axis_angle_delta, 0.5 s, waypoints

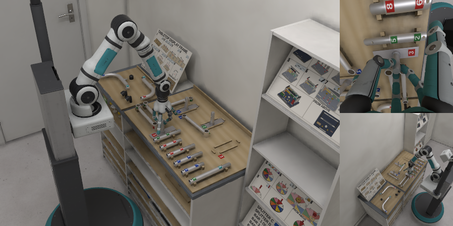R 474 18 95, -1 -1 -100, -60 80 0, 15, tips 0 -15 146, 100 -32 140, 10 12 146, -10 13 147, -100 -32 140. Base. Camera -228 -1590 1488, 34 72 -60, 91 -42 1

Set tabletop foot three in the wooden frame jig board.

position: 3.4 -3.2 5.8; rotation: -0.70 -0.72 -0.01 0.9; gripper: 1.3; thumb: 0.0 2.9 -2.3; index: -0.3 0.1 0.2; middle: -1.9 -2.4 -2.1; ring: 2.0 -2.4 -2.2; little: 0.7 0.3 0.4
base: 0.0 0.0 0.0
